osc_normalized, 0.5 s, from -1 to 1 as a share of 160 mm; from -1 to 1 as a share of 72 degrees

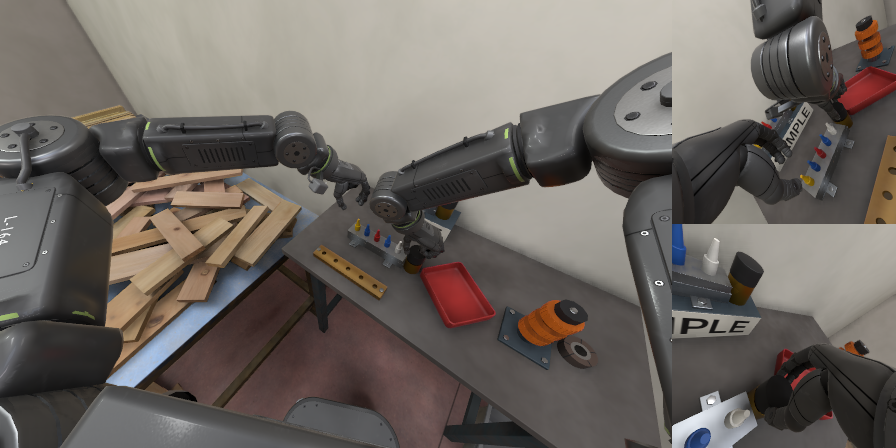R 486 -127 71, 0 0 -100, 6 -100 0, 36, tips 12 14 104, 20 63 105, 5 63 105, -9 35 47, -18 34 43. L 520 45 173, 5 -7 -100, -56 82 -8, 27, tips 13 -19 104, 20 -59 105, 6 -59 105, -8 -34 56, -18 -33 50. Base. Camera 134 14 515, 67 12 -73, 17 -98 0

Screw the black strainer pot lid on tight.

[-0.001, 0.002, 0.053, 0.002, 0.001, 0.466, -0.12, -0.002, -0.074, 0.007, 0.004, 0.060, 0.005, -0.001, 0.058, 0.009, 0.002, -0.004, 0.009, 0.000, 0.000, 0.000, -0.001, 0.002, 0.000, 0.000, 0.000, 0.000, 0.32, 0.000, 0.000, 0.000, 0.000, 0.000, 0.000, 0.000, 0.000, 0.000, 0.000, 0.000, 0.000, 0.000, 0.000, 0.000, 0.000, 0.000, 0.000]
